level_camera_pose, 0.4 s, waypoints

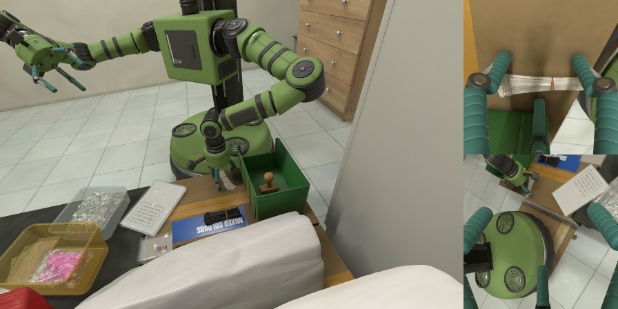R -464 179 607, 71 63 -31, -44 4 -90, 102. L -90 552 553, 0 100 0, -77 0 64, 73. Camera 834, -6 62 78, 99 10 0
R384545402571563469456504410102 L477638388500600500423500564073

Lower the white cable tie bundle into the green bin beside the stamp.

L477639388
